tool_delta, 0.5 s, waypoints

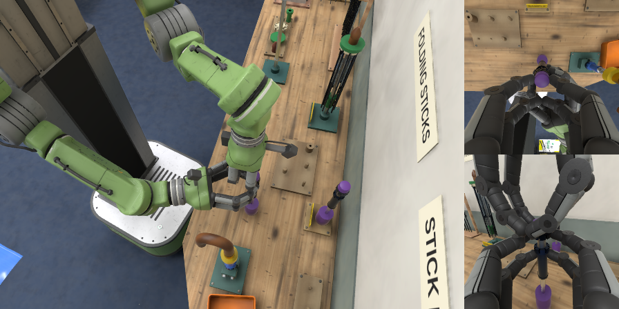R 30 655 303, 99 4 15, 15 0 -99, 23, tips 18 -19 146, 18 19 146, -18 15 145, -18 -14 145. L 19 614 308, 0 100 0, -27 1 -96, 18, tips 19 17 146, 18 -17 146, -18 -6 142, -18 8 142. Base. Camera 832, -2 87 50, 100 2 0

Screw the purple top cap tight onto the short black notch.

R500500500500500500484t500526488i500464480m500471484r500529484 L500501499500500499505t500503500i500498500m500498500r500502500
